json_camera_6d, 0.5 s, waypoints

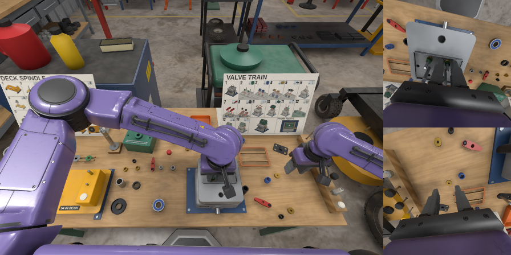R 375 153 616, 0 59 80, -100 0 0, 38. L 73 162 558, 0 60 80, -100 1 0, 21. Base. Camera 716, 0 -60 -80
{"right": {"position": [0.375, 0.153, 0.616], "rotation": [0.002, 0.804, -0.594, -1.000, -0.001, -0.005], "gripper": 0.038}, "left": {"position": [0.073, 0.162, 0.558], "rotation": [0.007, 0.804, -0.595, -1.000, 0.007, -0.003], "gripper": 0.021}, "base": [0.000, 0.000, 0.000]}

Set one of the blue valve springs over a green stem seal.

{"right": {"position": [0.327, 0.184, 0.658], "rotation": [0.011, 0.802, -0.597, -1.000, 0.007, -0.008], "gripper": 0.038}, "left": {"position": [0.065, 0.118, 0.506], "rotation": [0.007, 0.803, -0.596, -1.000, 0.007, -0.003], "gripper": 0.021}, "base": [0.000, 0.000, 0.000]}
